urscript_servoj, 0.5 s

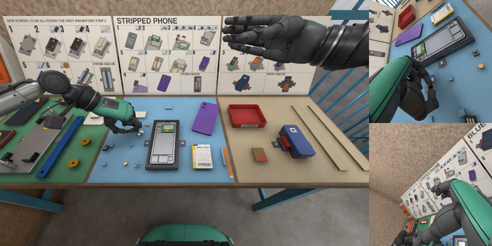R joints 32 44 1 132 -96 51 -97, 472 -98 1137, 0 100 -1, 100 0 -10, 96, tips 15 -12 123, 21 106 124, 4 106 125, -13 107 122, -28 104 102. L joints 65 70 -57 116 103 -65 -43, 445 189 849, 0 1 -100, -18 98 1, 3, tips 18 -33 106, 18 -59 108, 6 -44 64, -10 -41 57, -22 -41 52. Torso joints 180. Base. Head 0 38. Camera 173 0 1220, 64 0 -76, 0 -100 0
servoj([0.5669, 0.7669, 0.0238, 2.2984, -1.6766, 0.8984, -1.6939]) # right
rq_move(0) # right
set_thumb([0.015, -0.012, 0.123]) # right
set_index([0.021, 0.106, 0.124]) # right
set_middle([0.004, 0.106, 0.125]) # right
set_ring([-0.013, 0.107, 0.122]) # right
set_little([-0.028, 0.104, 0.102]) # right
servoj([1.1401, 1.2264, -0.9969, 2.0160, 1.7892, -1.1325, -0.7539]) # left
rq_move(246) # left
set_thumb([0.018, -0.033, 0.106]) # left
set_index([0.018, -0.059, 0.108]) # left
set_middle([0.006, -0.044, 0.064]) # left
set_ring([-0.010, -0.041, 0.057]) # left
set_little([-0.022, -0.041, 0.052]) # left
set_torso([0.180])
set_base([0.000, 0.000, 0.0000])
set_head([0.0008, 0.6639])

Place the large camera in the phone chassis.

servoj([0.5654, 0.7666, 0.0233, 2.2985, -1.6771, 0.8978, -1.6948]) # right
servoj([1.2665, 0.9056, -1.0621, 1.8543, 1.7055, -1.2443, -0.7286]) # left
rq_move(255) # left
set_thumb([0.018, -0.039, 0.103]) # left
set_index([0.020, -0.052, 0.105]) # left
set_middle([0.006, -0.045, 0.063]) # left
set_ring([-0.010, -0.043, 0.056]) # left
set_little([-0.022, -0.042, 0.051]) # left
set_base([0.000, 0.000, 0.0001])
